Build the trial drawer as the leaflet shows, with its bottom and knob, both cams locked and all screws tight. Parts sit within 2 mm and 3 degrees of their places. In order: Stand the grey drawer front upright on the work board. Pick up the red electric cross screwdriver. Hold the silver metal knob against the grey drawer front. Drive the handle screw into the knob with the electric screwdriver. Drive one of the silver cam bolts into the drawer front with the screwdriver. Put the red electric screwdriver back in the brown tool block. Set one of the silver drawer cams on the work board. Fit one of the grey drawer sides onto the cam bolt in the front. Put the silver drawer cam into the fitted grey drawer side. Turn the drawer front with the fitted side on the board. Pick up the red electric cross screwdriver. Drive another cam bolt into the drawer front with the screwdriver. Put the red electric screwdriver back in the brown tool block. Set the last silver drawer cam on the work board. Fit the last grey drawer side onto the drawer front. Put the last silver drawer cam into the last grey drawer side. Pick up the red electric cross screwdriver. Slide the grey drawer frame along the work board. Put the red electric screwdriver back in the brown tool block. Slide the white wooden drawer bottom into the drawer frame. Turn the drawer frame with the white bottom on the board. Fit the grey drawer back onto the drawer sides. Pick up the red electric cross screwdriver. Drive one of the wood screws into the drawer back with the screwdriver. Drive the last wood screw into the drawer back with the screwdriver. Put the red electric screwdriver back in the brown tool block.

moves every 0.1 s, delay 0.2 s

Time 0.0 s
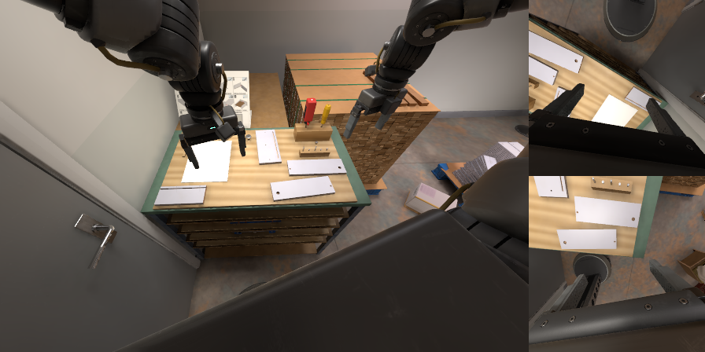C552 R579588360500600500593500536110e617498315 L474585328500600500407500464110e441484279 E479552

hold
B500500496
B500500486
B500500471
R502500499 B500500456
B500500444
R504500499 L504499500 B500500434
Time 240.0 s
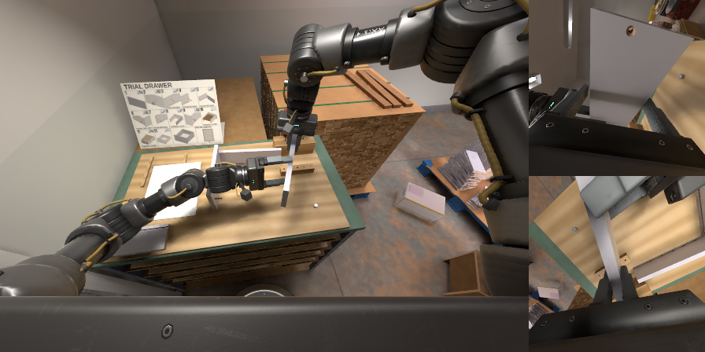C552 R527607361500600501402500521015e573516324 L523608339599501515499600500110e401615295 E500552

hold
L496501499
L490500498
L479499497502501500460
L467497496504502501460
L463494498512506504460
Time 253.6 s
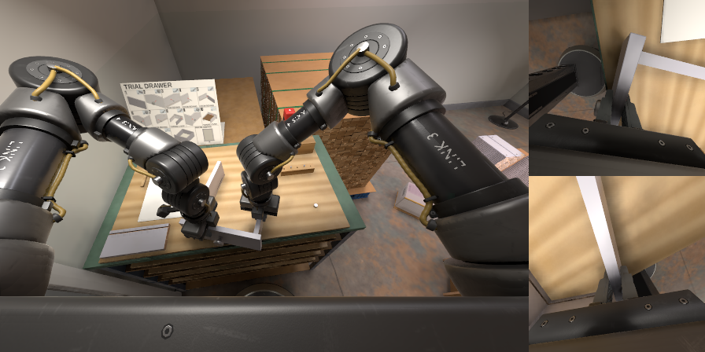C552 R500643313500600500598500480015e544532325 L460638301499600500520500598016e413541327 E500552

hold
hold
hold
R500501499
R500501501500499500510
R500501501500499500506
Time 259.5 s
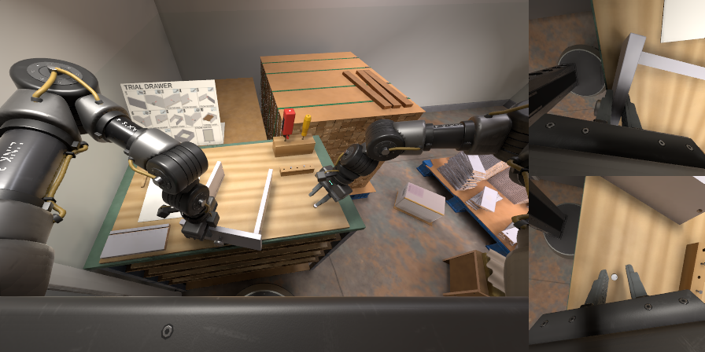C552 R549643332462592496463489592032e626551311 L460638301500600500520500598016e413542327 E500552

R504507501494516499500
hold
hold
hold
hold
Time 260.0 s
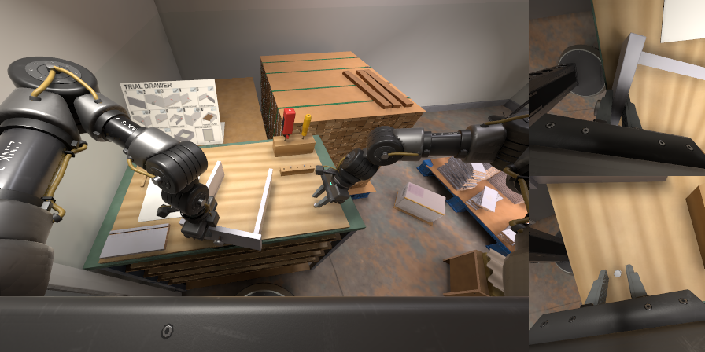C552 R551647333462593497493500600032e627554310 L460638301500600500520500598016e413542327 E500552

hold
R499499500
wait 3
R500500498500488500500
R500500498500478500500
R500500499500480500500
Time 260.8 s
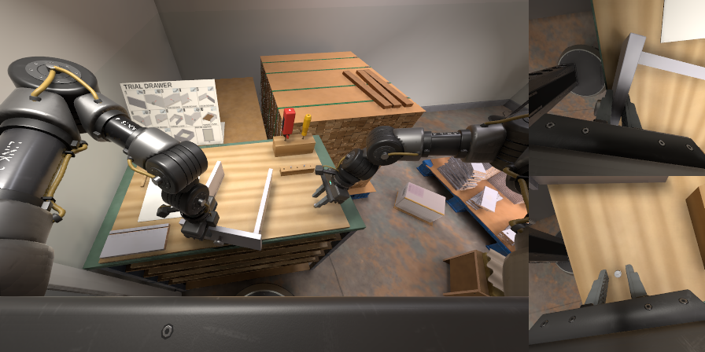C552 R551647333462593497492500600032e626554310 L460638301500600500520500598016e413542327 E500552

R500500500500490500500
hold
hold
hold
R502508499
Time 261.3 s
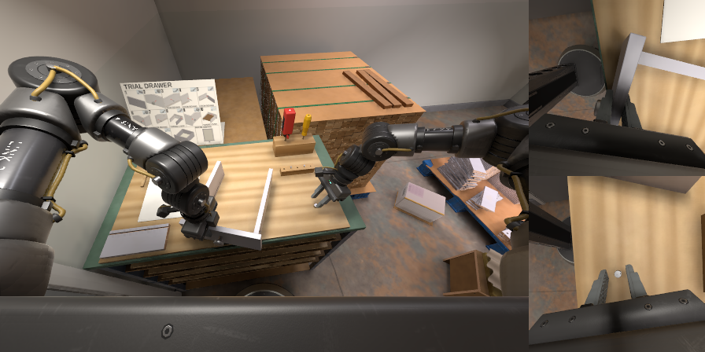C552 R551647332464593489471500596032e624553312 L460638301499600500520500598016e413542327 E500552

R503517499e498508502
R503519499
R501514500501499500500
hold
hold
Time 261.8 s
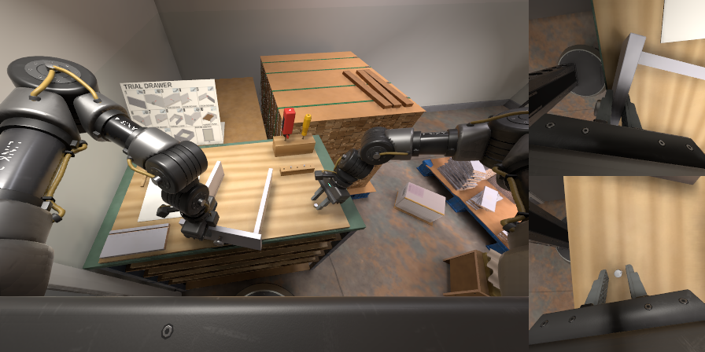C552 R552652332464593489471500596032e623556313 L460638301499600500520500598016e413541327 E500552

R500500500
R500500500500500500468
hold
hold
hold
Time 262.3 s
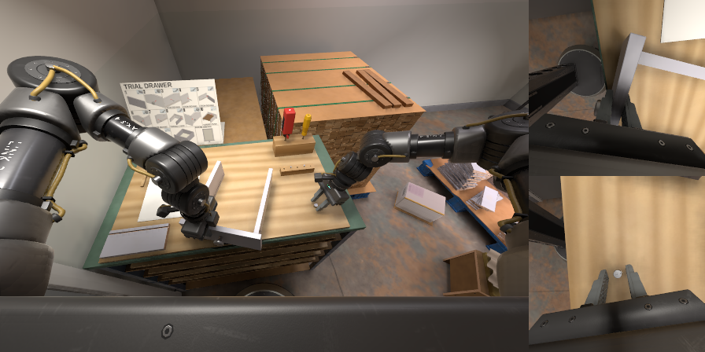C552 R552653332464593489471500596032e623556313 L460638301499600500520500598016e413541327 E500552

hold
hold
hold
hold
hold
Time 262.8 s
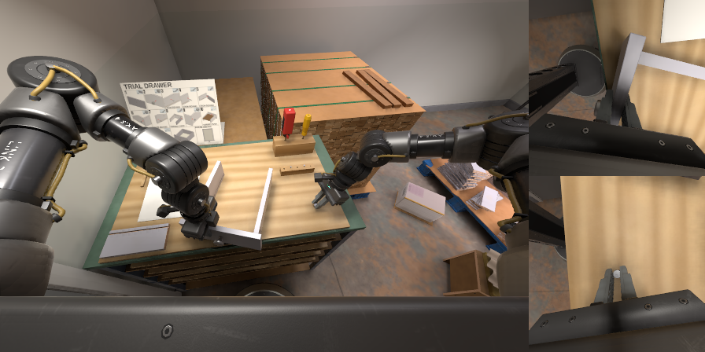C552 R552653332464593489471500596012e623556313 L460638301499600500520500598016e413541327 E500552

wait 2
R500491500
R500483499501500500500
R497477497505495500500
R493479494511489500500
R488486491519481501500
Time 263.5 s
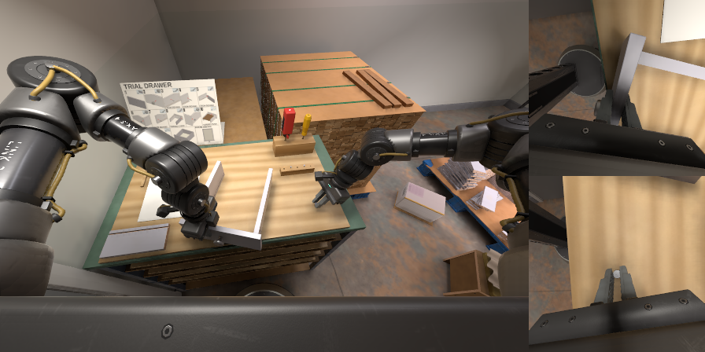C552 R552649332464593490470499596012e624553312 L460638301499600500520500598016e413541327 E500552

R484494488525476501500
R481499486528472501500
R480500486529472502500e503510496
R480500486529472502500
R480500485529472502500
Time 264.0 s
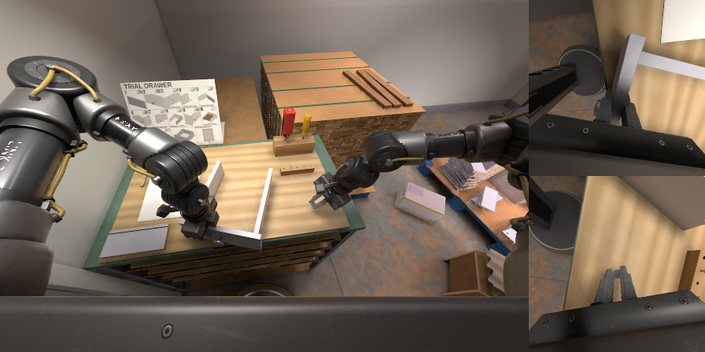C552 R544644327462592513437464569012e626553311 L460637301499600500520500598016e413541327 E500552

R480498485529472502500
R479499484530471502500
R479498484530471502500
R479498483529472502500
R479498483529472502500
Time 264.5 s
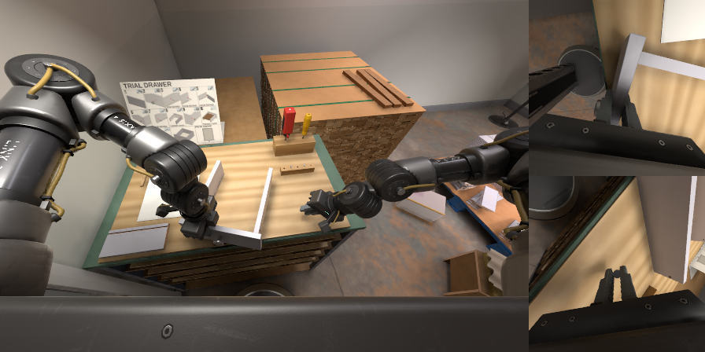C552 R535643319449579533419443511012e632567304 L460637301499600500520500598016e413541327 E500552

R479498483529472502500e516546461
R479498483530471502500e513541462
R479497483530471503500e507534468
R479498482530471503500e504528475
R478498481530472503500e500522483
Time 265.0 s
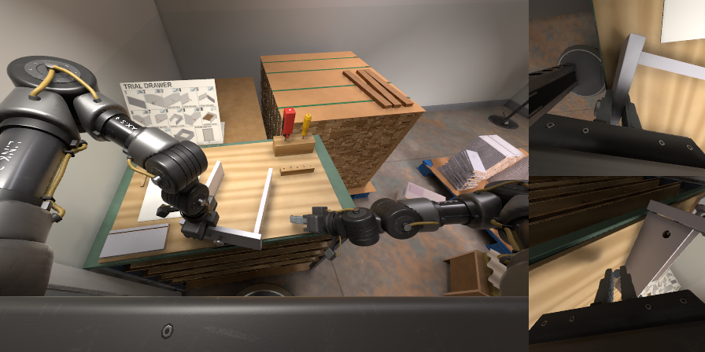C552 R526643312432562538427449454012e638588289 L460638301499600500520500598016e413542327 E500552

R478498480530472502500e497517490
R478498479529472502500
R478498480528472502500
R477499482526474502500
R475499490518483501500
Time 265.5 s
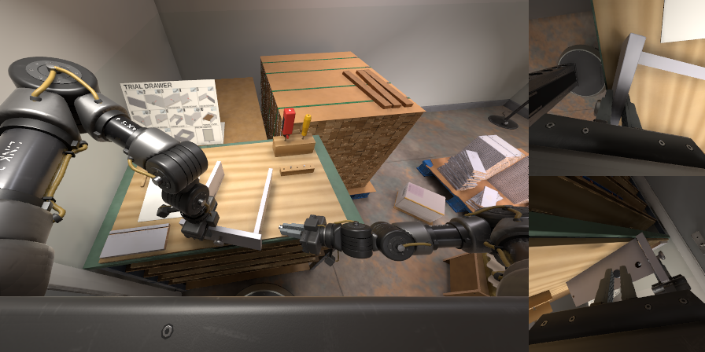C552 R516642303414543528461481410012e636596284 L460638301499600500520500598016e413542327 E500552

R474500498508492500500
R478500502
R486500503
R494500502
hold
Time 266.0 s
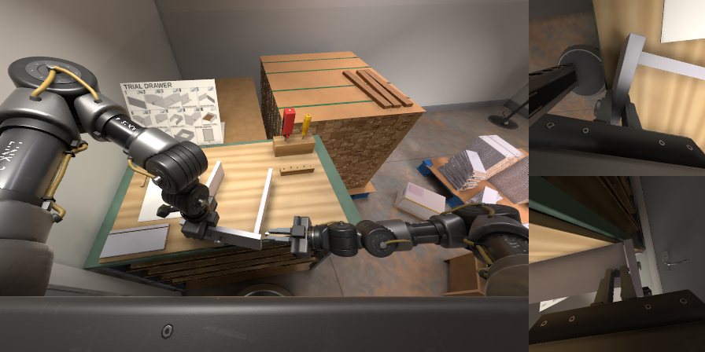C552 R505642300409538518481500402012e629600290 L460638301499600500520500598016e413541327 E500552

hold
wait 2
R499499501
R499499502
R497499503
R496500502
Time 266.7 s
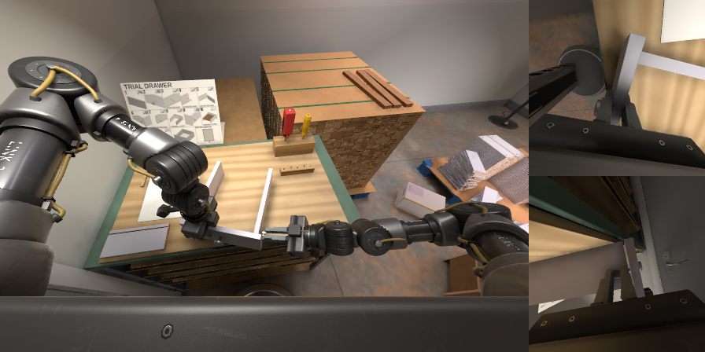C552 R504642301409538518480500402012e628600290 L460638301499600500520500598016e413542327 E500552

R496500501
hold
hold
hold
R499500500
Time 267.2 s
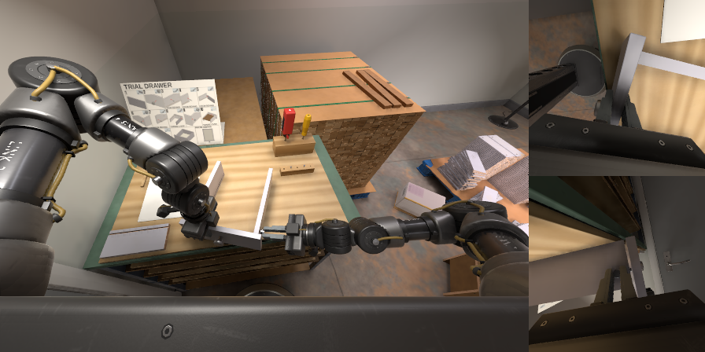C552 R502642301409538518480500402012e627600291 L460638301499600500520500598016e413541327 E500552

R498500500
R497500501
R497500501
R497500501
R497500501
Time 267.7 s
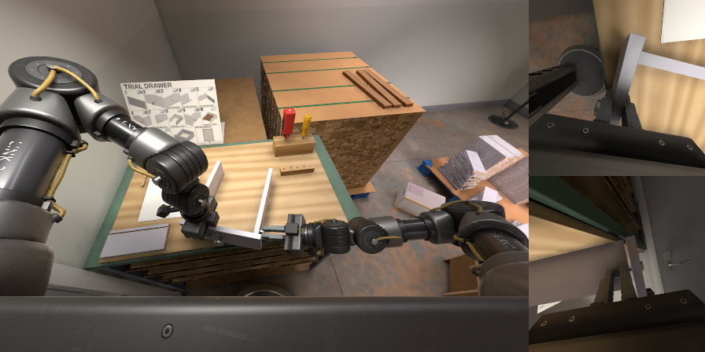C552 R502642302409538518480500402012e626601292 L460638301499600500520500598016e413541327 E500552

R496500501
R495500501
hold
hold
hold
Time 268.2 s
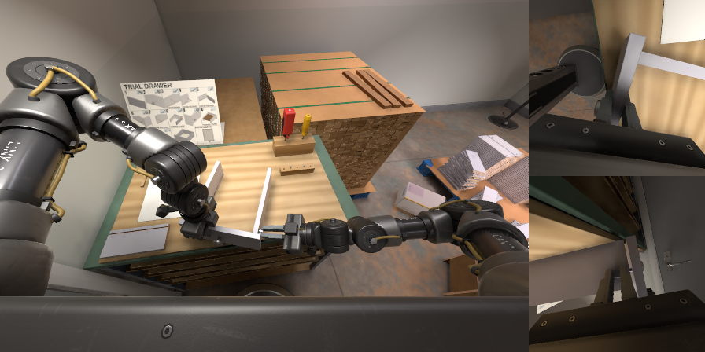C552 R501642302409538518480500402012e626601292 L459638301499600500519500598016e412542327 E500552

hold
hold
R499500500
R501500499
R504500499
R505500498
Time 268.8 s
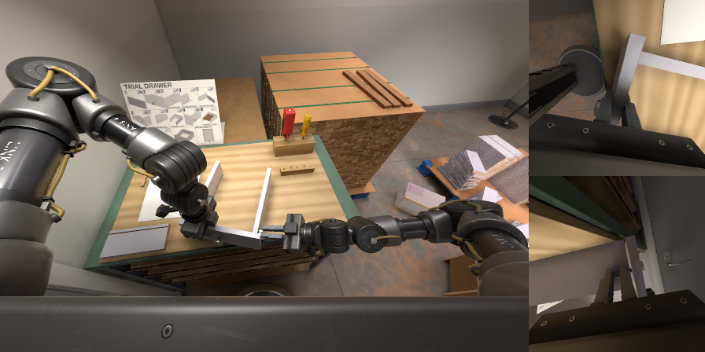C552 R502642302409538518480500402012e626601292 L460638301499600500519500598016e413541327 E500552

R507500498
R506500498
hold
R502500500
hold
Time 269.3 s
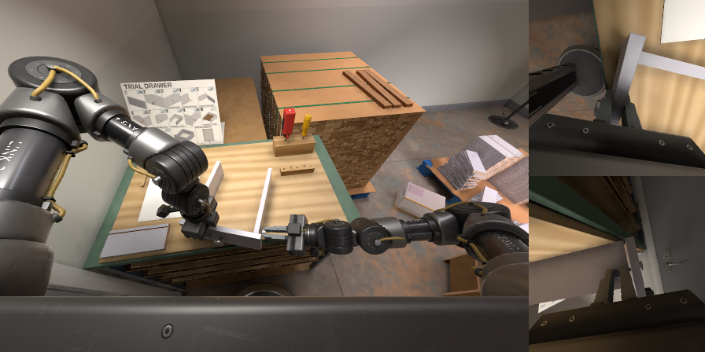C552 R504642301409538518480500402012e628600290 L460638301499600500519500598016e413541327 E500552

hold
hold
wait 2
R498500501
R497500502
R496500502
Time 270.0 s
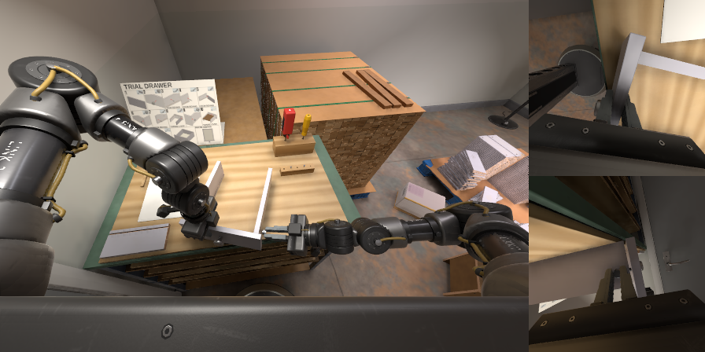C552 R504642301409538518480500402012e628600290 L460638301499600500520500598016e413541327 E500552

R496500501
hold
hold
hold
hold
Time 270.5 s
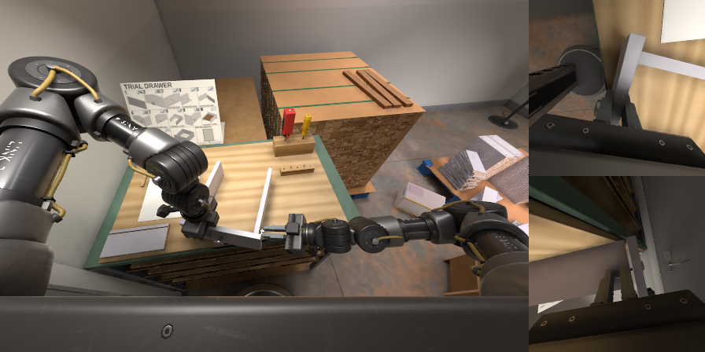C552 R502642302409538518480500402012e627600291 L460638301499600500520500598016e413541327 E500552

R499500500e498498503
R498500500
R497500500
R497500500
hold
R497500500
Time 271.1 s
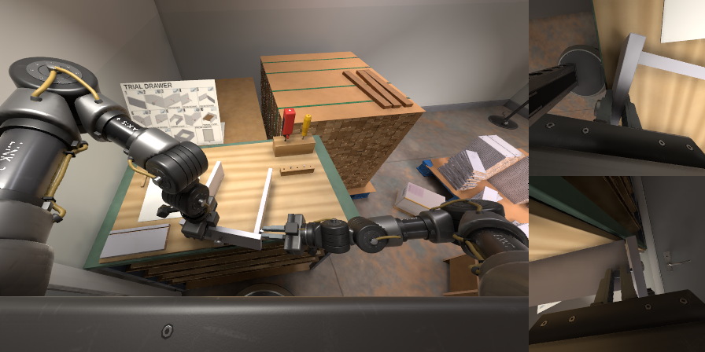C552 R501642302409538518480500402012e626600292 L460638301499600500520500598016e413542327 E500552

R497500501
R497500500
R498500500
hold
hold
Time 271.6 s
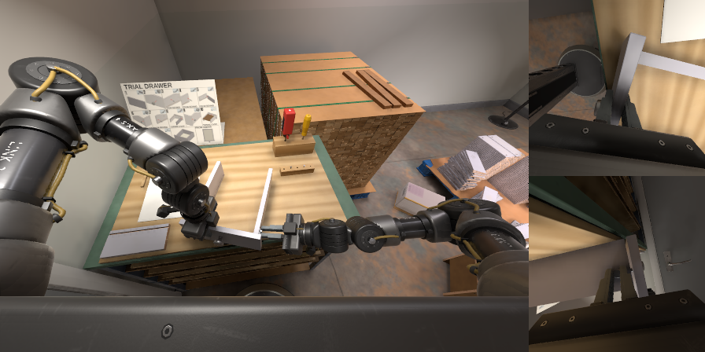C552 R501642302409538518480500402012e625601293 L460638301499600500520500598016e413542327 E500552

hold
hold
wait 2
R500500500500500500513
hold
hold
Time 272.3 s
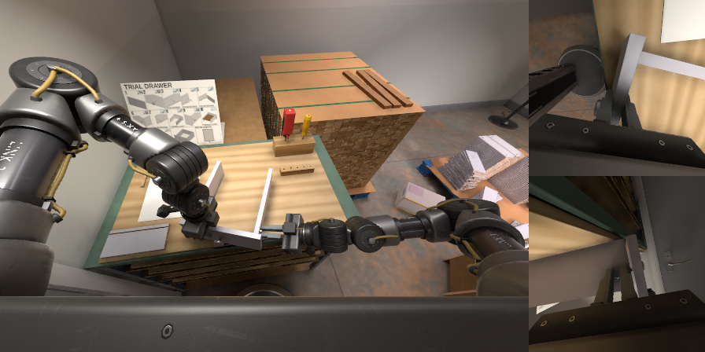C552 R500642302409538518480500402012e625601293 L460638301499600500520500598016e413542327 E500552

R500500500
hold
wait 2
R504500499
R510500498
R512500497
